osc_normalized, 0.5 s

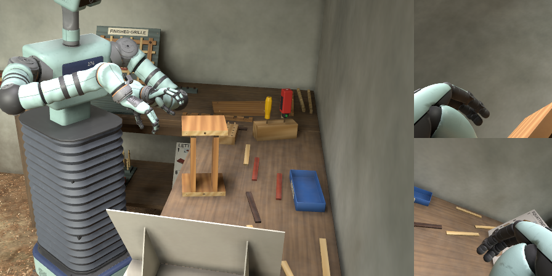R 612 -121 313, 6 25 -97, 99 8 8, 45, tips 13 10 104, 18 68 106, 4 68 105. L 518 96 295, 80 20 -57, -55 -17 -82, 39, tips 13 -13 104, 18 -65 105, 3 -65 105. Base. Camera 1644 -1025 893, -60 69 -41, 75 66 2

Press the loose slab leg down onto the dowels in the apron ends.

[0.234, 0.707, -0.027, 0.171, -0.025, -0.110, -0.10, 0.000, 0.000, 0.000, 0.000, 0.000, 0.000, 0.000, 0.000, 0.000, 0.241, 0.077, 0.047, -0.277, 0.422, -0.233, 0.02, 0.000, 0.000, 0.000, 0.000, 0.000, 0.000, 0.000, 0.000, 0.000, 0.000, 0.000, 0.000]
